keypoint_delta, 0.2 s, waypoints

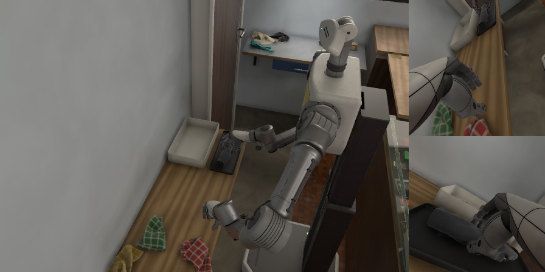R 134 1326 1414, -49 87 4, -83 -48 29, 34, tips 13 18 134, 25 67 135, 7 68 136, -11 67 132. L 48 1288 920, -17 98 -4, 23 0 -97, 39, tips 14 -23 134, 25 -79 135, 7 -79 135, -12 -79 131. Base. Camera 1371, 1 66 75, 100 -1 0

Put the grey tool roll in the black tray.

R495499501497495503520512495t502522496i499491497m500494498r500497499 L500500500t500500500m500501500 B500500500
